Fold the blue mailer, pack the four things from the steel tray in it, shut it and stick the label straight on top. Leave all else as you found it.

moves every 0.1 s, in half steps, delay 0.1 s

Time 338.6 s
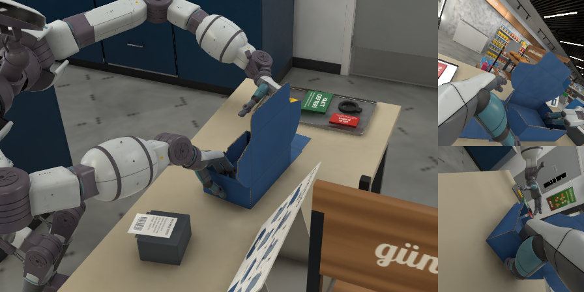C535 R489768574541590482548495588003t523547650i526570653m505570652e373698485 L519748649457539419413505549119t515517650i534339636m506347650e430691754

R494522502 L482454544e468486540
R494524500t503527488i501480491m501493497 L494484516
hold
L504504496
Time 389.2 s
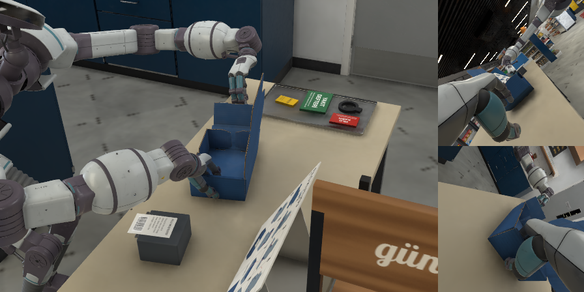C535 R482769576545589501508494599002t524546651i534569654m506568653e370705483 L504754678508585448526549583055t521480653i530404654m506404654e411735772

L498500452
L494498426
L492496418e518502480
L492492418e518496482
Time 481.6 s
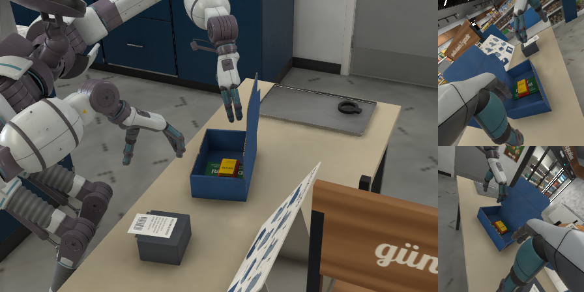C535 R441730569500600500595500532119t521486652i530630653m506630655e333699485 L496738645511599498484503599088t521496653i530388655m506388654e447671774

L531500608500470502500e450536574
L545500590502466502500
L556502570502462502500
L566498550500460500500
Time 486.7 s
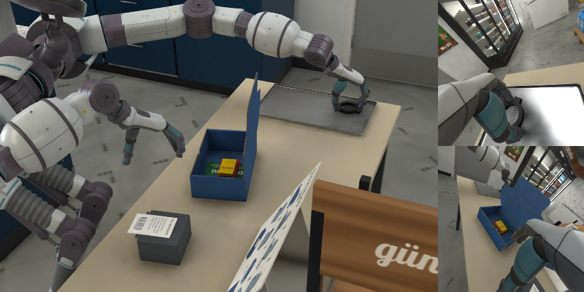C535 R440730569500600500595500532119t521486652i530630653m506630655e333699485 L601768691502600499402502480066t521486653i530400655m506399655e469698734

hold
Lt501488499i499508499m500507499
hold
hold
Lt500487499
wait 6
L500476500e502480498
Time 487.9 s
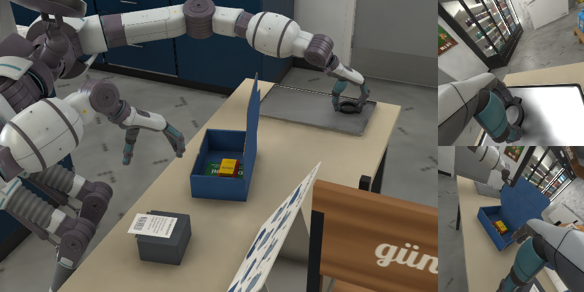C535 R440730569500600500595500532119t521486652i530630653m506630655e333699485 L601768691502600499402501480064t521485653i530401654m505400654e469698733

L498448500502500500500
L486418496506504498500
L466412492508510500500
L436424490506518500500e472436572
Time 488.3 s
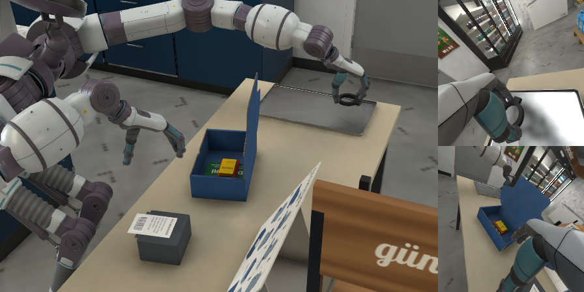C535 R441730569500600500595500532119t521486652i530630653m506630655e333699485 L599758691502600501402503482064t521485653i530401654m505400654e468693735

L408448489504526500500e459440598
L390466489502530500500e453452610
L386472489500532502500e451462602
L386476487500532504500
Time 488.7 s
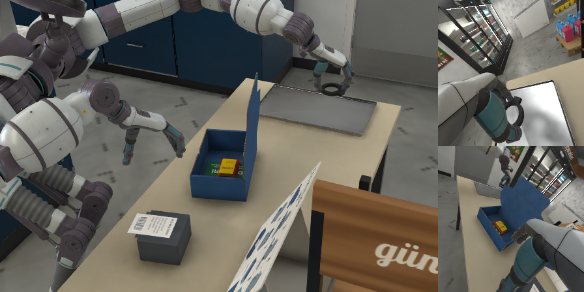C535 R441730570500600500595500532119t521486652i530630653m506630655e333699485 L581747689505600504400505500064t521485653i530401654m505400654e461681753

L388476485500532504500
L388474485500532504500t499488499i500507500m501506499e450486578
L388474487500532504500e450482570
L388476483500534504500
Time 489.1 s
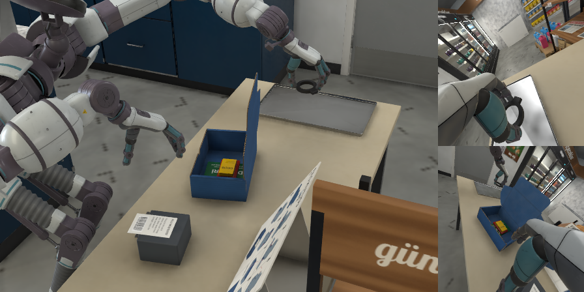C535 R441730569500600500595500532119t521486652i530630653m506630655e333699485 L558742686505600504402504522064t521485653i530401655m505400654e451676770

L390480479502538502500
L400488475502540502500e462500548
L412492473500540502500
L422498470500540502500
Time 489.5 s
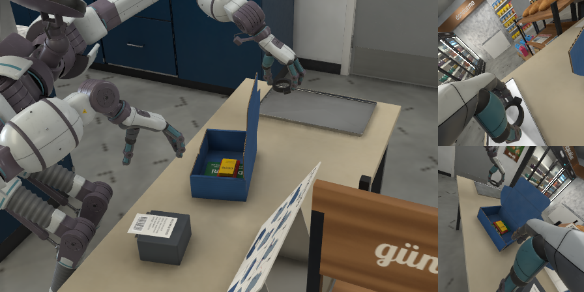C535 R440730569500600500595500532119t521486652i530630653m506630655e333699485 L537738682507600504411504546064t521485653i530401655m506400654e442675783

L428500468500542502500
L430502468502542502500e486506518
L430500468502542502500e488508516
L430500468500542500500e488510516
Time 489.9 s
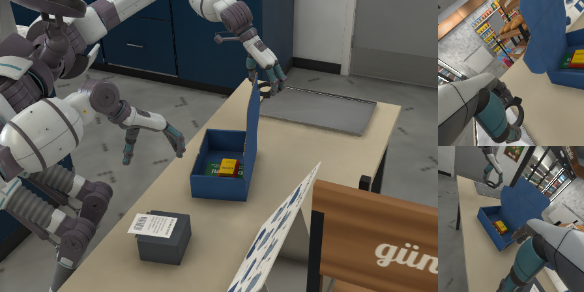C535 R441730569500600500595500532119t521486652i530630653m506630655e333699485 L522738676509600504428504569064t520485653i530401655m506400654e438677788

L430502468500540500500e490510514
L430502468500540500500e494506508
L430500464502542500500
L436500450502542500500
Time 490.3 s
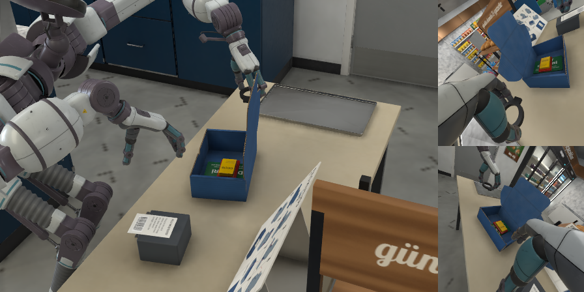C535 R441730569500600500595500532119t521486652i530630653m506630655e333699485 L508738669511599502450504586064t520485653i530401655m506400654e435678791

L442504432500540502500
L455504410500536502500e546500448
L467508394500532502500e558492428
L479504384500528502500e564490414
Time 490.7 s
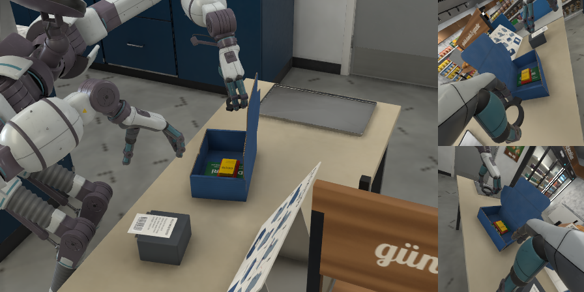C535 R441730570500600500595500532119t521486652i530630653m506630655e333699485 L497739655512599500475503597064t520485653i530401655m506400654e440679786

L483506384500526502500e561496412
L483506386498526500500e557502410
L483504386498526500500e553506410
L483504388498524500500e549508408
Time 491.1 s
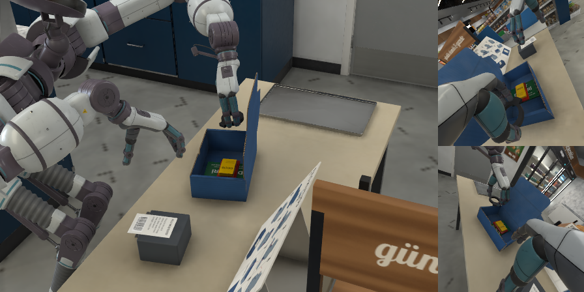C535 R441730569500600500595500532119t521486652i530630653m506630655e333699485 L494740631511599498493502600064t520485653i530401655m506400654e452678768

L483504386498524500500e547510400
L483504386498524500500e543514398
L483506394500524500500e537516402
L490502432t501487499
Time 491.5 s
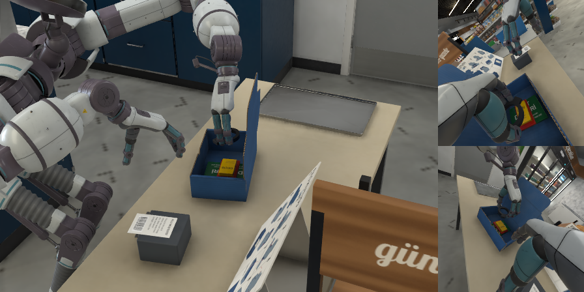C535 R441730569500600500595500532119t521486652i530630653m506630655e333699485 L490741608510599496510503599064t520485653i530401655m506400654e462680748

L496502474498506498500
L500498500
hold
hold
